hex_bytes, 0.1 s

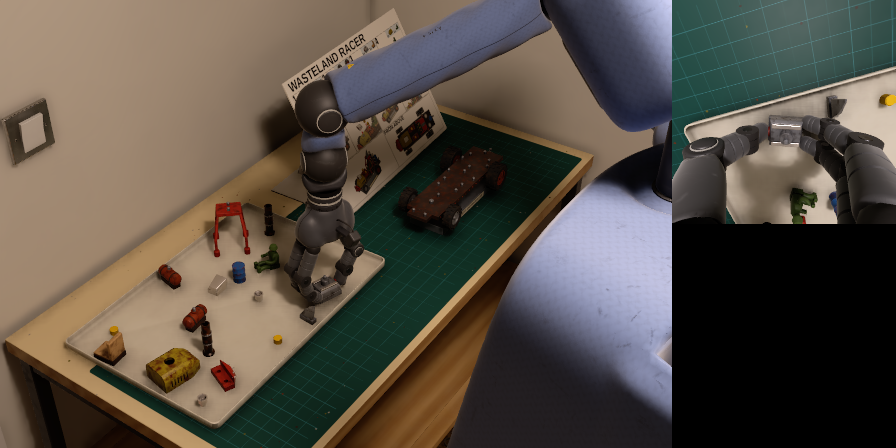R -28 1116 1337, 0 100 0, -80 0 -59, 39, tips 0 -30 176, 15 32 178, -15 31 178. Base. Camera 1151, -1 59 80, 100 1 0

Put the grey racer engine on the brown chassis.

7FF7A67B57FE8016DED6B800800800800800800800800800800800800
